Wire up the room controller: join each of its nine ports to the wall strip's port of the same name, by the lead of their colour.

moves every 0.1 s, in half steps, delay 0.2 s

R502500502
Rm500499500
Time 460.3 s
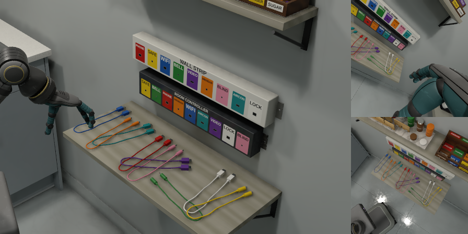C534 R443673496500600500591500541081t513490603i518589604m503590605e371686476

Ri498500500m500484499
Ri496500500m500463488
Ri496500500m501452468
Ri497500500m502463463
Rm501483472
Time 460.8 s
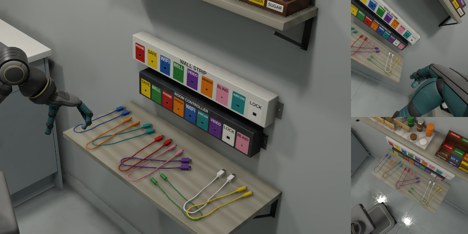C534 R443673496500600500591500541074t513490603i515589604m503563600e371686476

hold
Rm500498494
Rm500500496
R500494500
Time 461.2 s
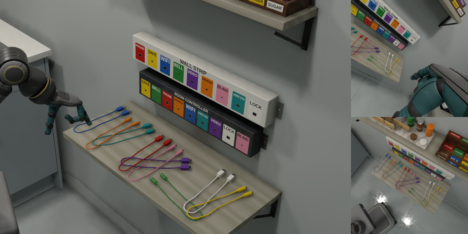C534 R443673496500600500591500541061t513490603i513589604m505537566e371686476

R500480500e500480502
R502462502e500464502
R502452502e500450500
R502452502e500450498
